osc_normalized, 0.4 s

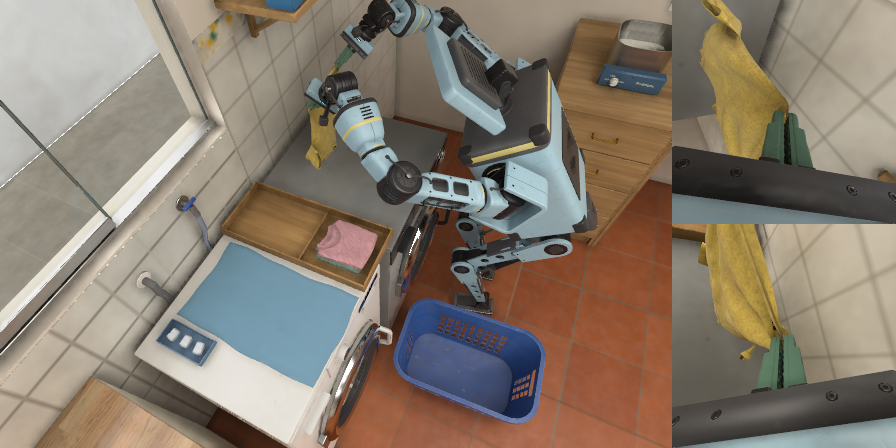R 670 -122 1188, 64 34 -69, 76 -19 62, 3. L 692 105 1190, 63 -38 -68, 76 8 65, 3. Base. Camera 244 1070 2023, 24 -53 -82, -95 -28 -10

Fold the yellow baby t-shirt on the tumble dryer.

[-0.112, 0.007, -0.177, 0.014, 0.069, -0.016, 0.98, -0.111, 0.011, -0.172, 0.022, 0.048, -0.040, 1.00, 0.000, 0.000, 0.000]
